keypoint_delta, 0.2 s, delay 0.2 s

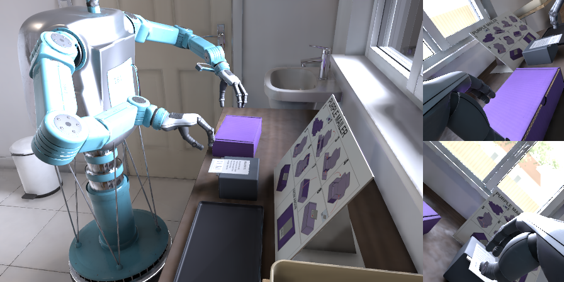R -38 458 866, 53 85 -7, 83 -53 -15, 19, tips 16 31 123, 21 64 125, 4 66 125. L 59 464 1203, -1 95 -31, -70 21 68, 82, tips 15 2 124, 21 -95 125, 4 -95 125. Base. Camera 586, -2 46 89, 100 4 0

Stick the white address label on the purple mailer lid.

R485503474497502494506495493t499496501i500503500m500501501 L500500500t500500500i500500500m500500500 B500500500
